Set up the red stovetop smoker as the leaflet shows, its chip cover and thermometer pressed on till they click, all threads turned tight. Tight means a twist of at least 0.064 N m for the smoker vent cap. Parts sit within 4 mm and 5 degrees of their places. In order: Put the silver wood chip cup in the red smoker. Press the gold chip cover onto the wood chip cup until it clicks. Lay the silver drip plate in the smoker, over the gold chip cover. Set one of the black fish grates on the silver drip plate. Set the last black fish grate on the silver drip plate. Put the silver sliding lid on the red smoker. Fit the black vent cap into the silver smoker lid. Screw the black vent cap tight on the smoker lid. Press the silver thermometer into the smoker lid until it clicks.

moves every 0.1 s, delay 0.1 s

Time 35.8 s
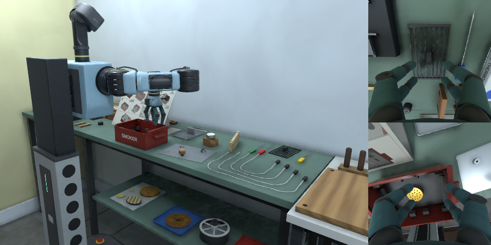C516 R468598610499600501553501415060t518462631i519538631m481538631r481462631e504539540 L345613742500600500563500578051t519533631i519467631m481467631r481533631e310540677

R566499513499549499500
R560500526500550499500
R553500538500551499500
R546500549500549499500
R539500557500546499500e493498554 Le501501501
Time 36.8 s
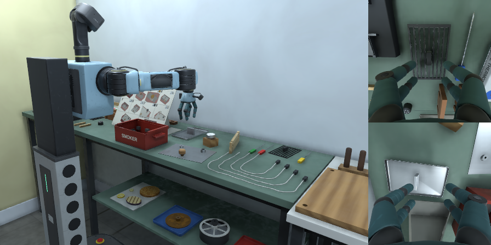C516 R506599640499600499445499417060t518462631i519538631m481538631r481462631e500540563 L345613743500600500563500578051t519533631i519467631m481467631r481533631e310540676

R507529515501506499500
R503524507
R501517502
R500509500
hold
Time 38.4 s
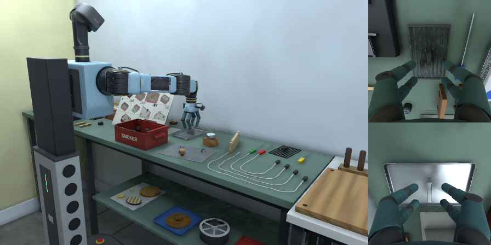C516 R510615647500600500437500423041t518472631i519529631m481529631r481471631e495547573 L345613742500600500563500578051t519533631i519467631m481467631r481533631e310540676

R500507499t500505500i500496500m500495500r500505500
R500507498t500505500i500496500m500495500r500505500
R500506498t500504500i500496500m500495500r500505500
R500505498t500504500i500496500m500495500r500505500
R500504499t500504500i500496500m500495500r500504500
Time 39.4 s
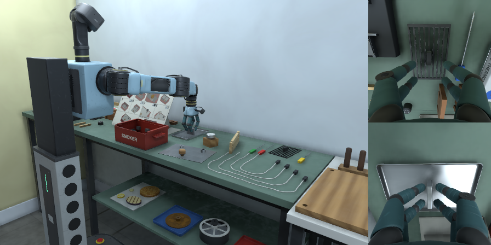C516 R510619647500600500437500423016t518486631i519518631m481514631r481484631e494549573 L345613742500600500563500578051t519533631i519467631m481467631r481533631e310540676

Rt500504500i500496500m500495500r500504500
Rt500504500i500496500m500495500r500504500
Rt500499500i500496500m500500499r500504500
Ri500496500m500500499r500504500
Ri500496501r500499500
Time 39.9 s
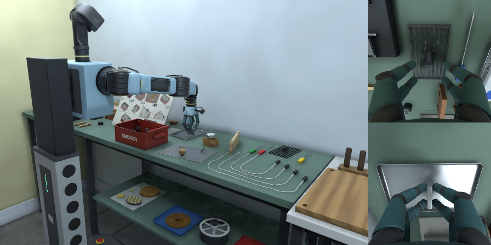C516 R510619648500600500437500423009t518487631i519512631m481513631r481488631e494549574 L345613742500600500563500578051t519533631i519467631m481467631r481533631e310540676

Rt500501500i500499500m500497499r500502499
Rt500513495i500483492m500481491r500519491
Rt500523488i500469479m500466479r500534479
Rt500528482i500461469m500459468r500541468 L500501499t500495500i500505500m500505500r500495500
L499506499
L499510499t500495500i500505500m500505500r500495500
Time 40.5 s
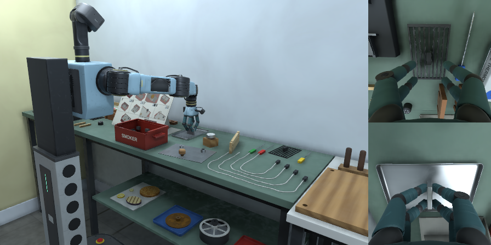C516 R510620648500600500437500423003t518491630i519510630m481510630r481490631e494549573 L345614743500600500563500578046t519531631i519469631m481469631r481531631e310540677

L499512500t500495500i500505500m500505500r500495500
L499512500t500495500i500505500m500505500r500495500
L499511500500500500500t500495500i500505500m500505500r500495500
L499510499t500495500i500505500m500505500r500495500
L500509499t500495500i500505500m500505500r500495500
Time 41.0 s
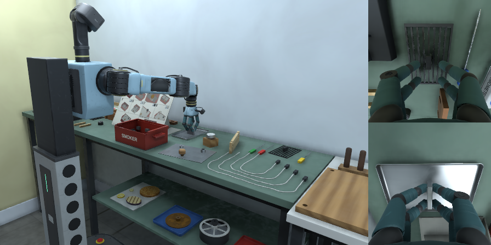C516 R510620647500600500437500423003t518491630i519510630m481510630r481491630e494549573 L345618743500600500563501578033t519524631i519475631m481475631r481525631e311541677

L500508498t500495500i500505500m500505500r500495500
Re499501502 L500507498t500495500i500505500m500505500r500495500e506498503
L500505498t500495500i500505500m500505500r500495500
L500503499t500495500i500505500m500505500r500495500
Lt500495500i500505500m500505500r500495500
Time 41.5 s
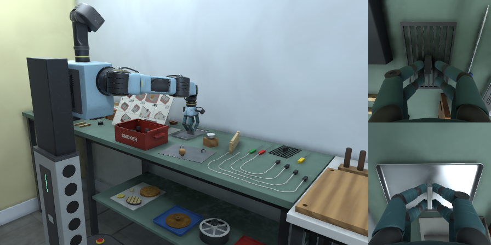C516 R510620647500600500437500423003t518491630i519510630m481510630r481491630e494549573 L345622743500600500563501578018t519516631i519482631m481482631r481518631e313541678

Lt500495500i500505500m500505500r500495500
Lt500495500i500505500m500505500r500495500
Lt499500500i500500499m500505500r500495500
Lt500501500m500505500r500495500
Li500500499m500505500r500495500
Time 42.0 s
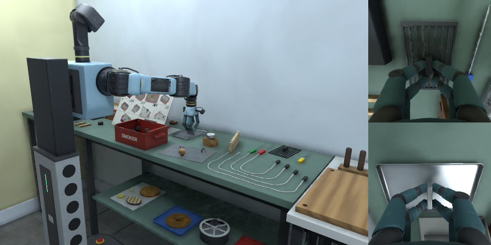C516 R510620647500600500437500423003t518491630i519510630m481510630r481491630e494549573 L345622743500600500563500578009t519511632i519486632m481490631r481511631e313541678

Lm500505500r500495500
L500499498t500490496i500514495m500512494r500488494
Lt500481490i500527486m500525484r500475484
Lt500475485i500536477m500533474r500467474
hold
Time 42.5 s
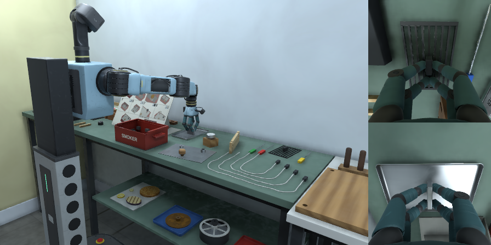C516 R510620648500600500437500423003t518491630i519510630m481510630r481491630e494549573 L345623743500600500563501578006t519510630i519487630m481495630r481505630e313541678

Lt500477487i500535477
R500498498 L500498498
R500492498 L500492498
R500483498 L500483498
R499466495 L499468494
R499451490 L497455488500501500500
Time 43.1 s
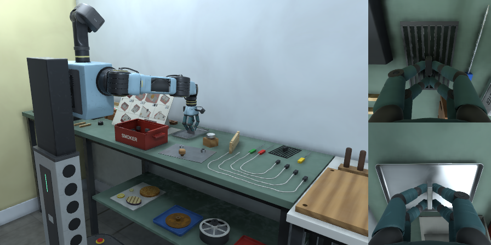C516 R510618647500600500437500423003t518491630i519510630m481510630r481491630e495549573 L345621743500600500563501578005t519509630i519488630m481495630r481505630e312541678

R498442479501497500500t500525484i500462470m500460467 L493449475500505500500
R497442467501493500500 L490452461500509500500
R495452453500489500500 L487463448500514500500
R494464442500485501500 L487474438499518500500
R493478433499482501500 L492484433499523500500
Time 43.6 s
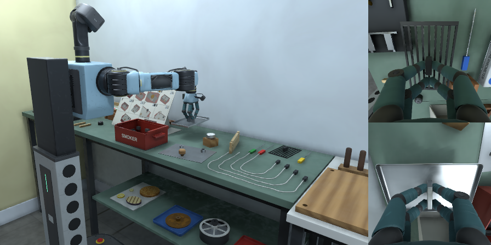C516 R509596637501600501443501418003t518491630i519510630m481510630r481491630e502539557 L342603731500600501570500571005t519509630i519488630m481495630r481505630e297544665

R493488429499478501500e510495433 L501489431499527500500
R492494427499474500500e504497432 L516492434499531500500e483515471
R492497427499470500500e499500432 L531493439499535501500
R489498428499467501500e493501431 L544493447499539500500
R485498431499465501500 L553493455499541500500
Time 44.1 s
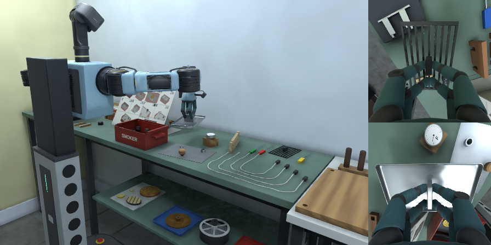C516 R506592612501600501469501405003t518491630i519510630m481510630r481491630e504537535 L344599707500600501590500543005t519509630i519488630m481495630r481505630e289549654

R476498441499465501500 L558494460499542500500
R466498454499466500500 L561494463499543500500i500535476
R453497475499466500500 L561495464499541500500
R443497494499465500500 L561495464499539499500
R437497512499465501500 L560495462499535499500
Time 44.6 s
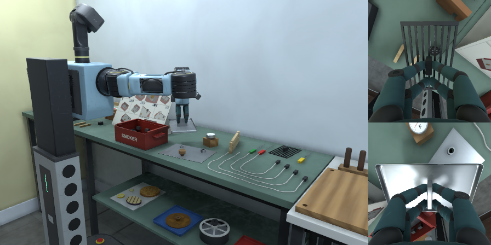C516 R494591590501600501520501402003t518491630i519510630m481510630r481491630e499539514 L369596689499600501598501481005t519509630i519488630m481495630r481505630e298543667

R435498524499466501500 L558494459499531499500e546475538
R435498530499468501500 L554494455499526499500e548473534
R435498532500471501500t500525485i500462471r500540467 L549494453499522499500e549475530
R436499531500475501500 L540495454499517499500e545478523
R438499530501479501500 L531496459499513499500
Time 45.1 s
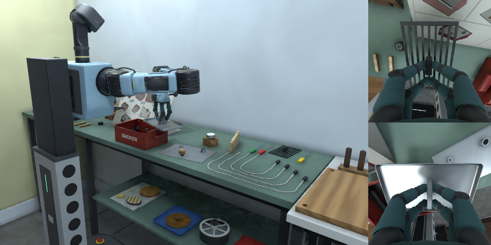C516 R471591599501600500558499418003t518491630i519510630m481510630r481491630e503537530 L389594675499600501585501447005t519509630i519488630m481495630r481505630e313535678

R444501528501484501500 L521497467499509499500
R450501525501487501500e492496556 L513498477499506499500
R460503520500491501500e490497547 L506499486
R468504515500493501500
R478505510 L501499497
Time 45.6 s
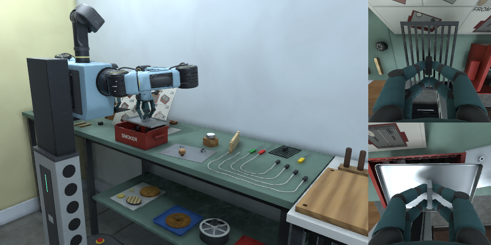C516 R450592611501600500575500434003t518491630i519510630m481510630r481491630e502535555 L398593662499600501577501436005t519509630i519488630m481495630r481505630e325530683

R487506505
hold
L500499498
Lt500478488i500536475
hold
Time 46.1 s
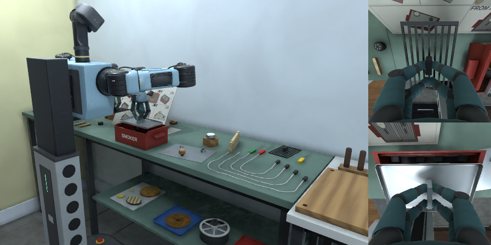C516 R444594614500600500577500436003t518491630i519510630m481510630r481491630e500536562 L398593662500600500577500436005t519509630i519488630m481495630r481505630e325529683

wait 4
L500500499
hold
hold
L499499499
hold
hold
R499501499
R499505499499499499500
R499514499
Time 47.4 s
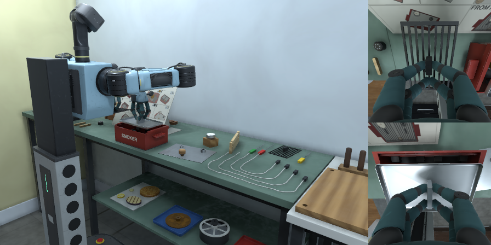C516 R444595614500600500577500436003t518491630i519510630m481510630r481491630e500536562 L398593662500600500577500436005t519509630i519488630m481495630r481505630e325530683

R500522499i500463472m500459466
R500528499500500500500
R500530499
R500527499
R499521499
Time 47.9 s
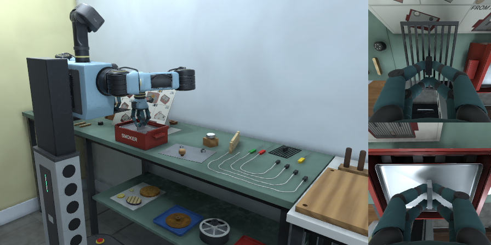C516 R444605614500600499577499437003t518491630i519510630m481510630r481491630e500541563 L398593662500600500577500436005t519509630i519488630m481495630r481505630e325530683

R499515499
R499511498
R500508499
R500505498
R500502499
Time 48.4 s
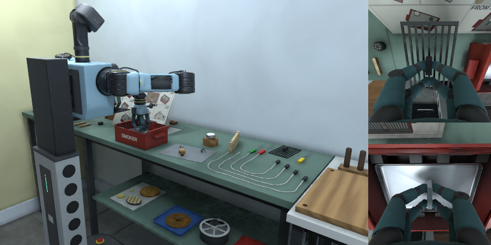C516 R444611614500600499577499437003t518491630i519510630m481510630r481491630e500544563 L398593662500600500577500436005t519509630i519488630m481495630r481505630e325530683

hold
hold
hold
Rt500513494i500479489m500476486r500524487 L504499494
R500498499t500501500i500501500m500499500r500499500 L509499488500500501500
R500492499t500498500i500502500m500502500r500498500 L518499476499500501500
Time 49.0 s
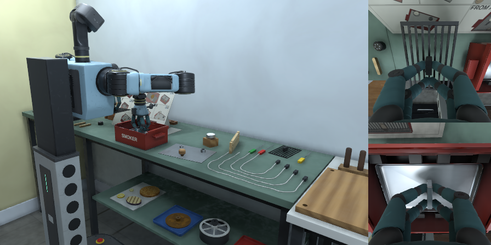C516 R444611614500600499577499437004t518490630i519510630m481510631r481490631e500544563 L398593661500600500577500436005t519509630i519488630m481495630r481505630e325530683

R501485498t500496500i500504500m500504500r500496500 L527498466498500501500t500479489i500536474
R505477495t500491500i500508500m500509500r500491500 L534498456497500502500
R512473490t500490500i500508500m500509500r500491500 L539498451496500503500
R526472482t500494500m500506500 L541498448495500503500
R539471473t500498501r500497500 L542499447495500503500e571492494
